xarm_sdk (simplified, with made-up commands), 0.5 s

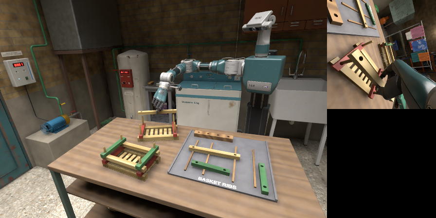R 537 -457 999, 28 -34 -90, 78 62 0, 8, tips 15 29 124, 15 61 125, 7 43 65, -9 40 59, -20 38 54. Base. Camera 1298 237 1427, -71 -60 -38, -62 78 -6
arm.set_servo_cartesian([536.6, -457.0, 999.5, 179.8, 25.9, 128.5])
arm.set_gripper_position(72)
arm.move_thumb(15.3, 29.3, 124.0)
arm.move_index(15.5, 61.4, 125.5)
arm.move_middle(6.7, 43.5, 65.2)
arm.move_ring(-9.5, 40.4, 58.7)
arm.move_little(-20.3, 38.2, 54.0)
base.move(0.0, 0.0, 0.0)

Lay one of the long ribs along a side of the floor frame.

arm.set_servo_cartesian([536.4, -453.5, 988.4, 178.9, 26.3, 128.2])
arm.set_gripper_position(0)
arm.move_thumb(15.8, 39.5, 121.0)
arm.move_index(16.9, 51.3, 122.5)
arm.move_middle(6.6, 43.4, 65.0)
arm.move_ring(-9.6, 40.7, 58.2)
arm.move_little(-19.6, 38.1, 54.2)
